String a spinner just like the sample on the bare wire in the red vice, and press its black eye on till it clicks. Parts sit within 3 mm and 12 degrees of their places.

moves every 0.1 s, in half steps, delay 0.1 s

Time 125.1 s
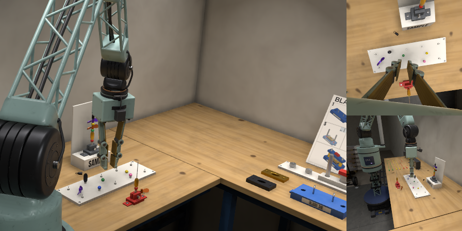C520 R463710701499600500586501552024e455525636

R486518514503504500500
hold
R500500500
hold
hold
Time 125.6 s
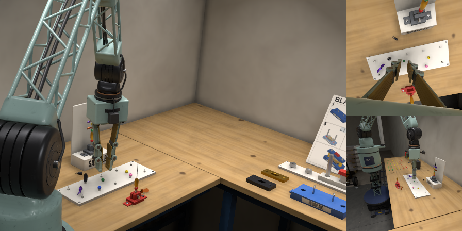C520 R460713703500600501587500549024e452529640

hold
hold
R502500499
hold
hold
hold
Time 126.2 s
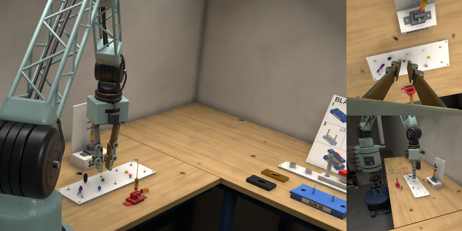C520 R460713703499600501587500549024e452529639

R499522498
R497544500
R498552501
R500540500
R500526500
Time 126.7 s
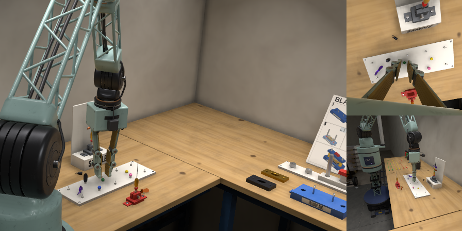C520 R460720703499600500587500549024e452534643

R500516500
R500508500
hold
R500502500
hold
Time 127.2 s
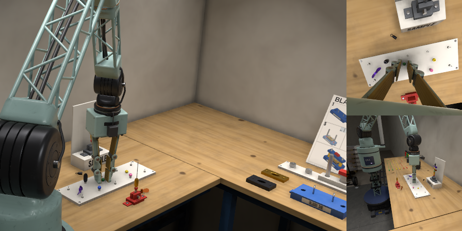C520 R460724703499600501587500549024e453537644

R500502500500500500490
R500502500500500500490
R500502500500500500490
R500502500500500500490
R500500500500500500486
hold
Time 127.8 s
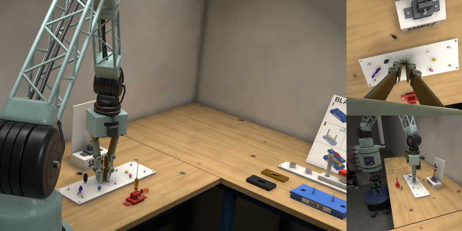C520 R460725703499600501587500549012e453537645

hold
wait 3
R511470491500502500500
R524440479
R538414465500504500500
R549410459498506501500
